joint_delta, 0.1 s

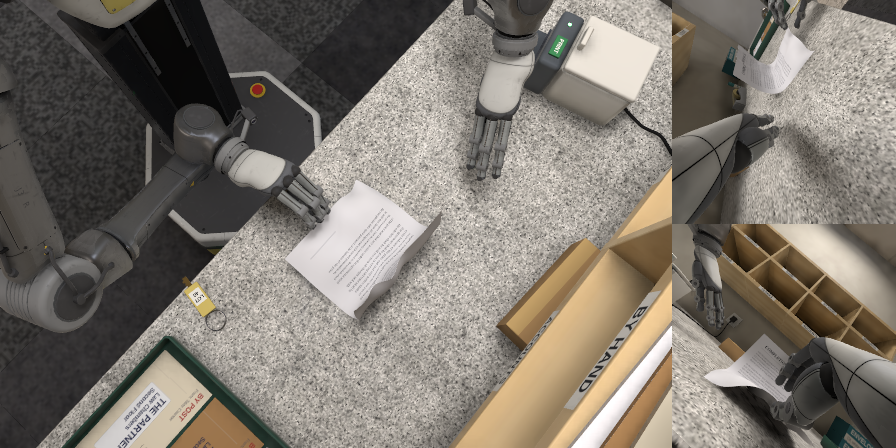R joints 31 36 -106 108 -65 -98 109, 438 -85 56, 80 0 -60, 59 15 79, 23, tips 15 31 134, 25 70 135, 7 71 135, -11 71 132. L joints 67 68 -113 111 4 -17 41, 576 254 53, 35 20 -92, -29 95 9, 38, tips 31 -105 101, 28 -152 108, 5 -165 110, -19 -157 105. Torso joints 851. Camera 623 -233 953, -15 17 -97, 75 66 -1

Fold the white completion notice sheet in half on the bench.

R495519501581538497436501t500500500i500500500m500500500r500500500 L500500500500500500500501t500500500i501497496m500500500r500500500
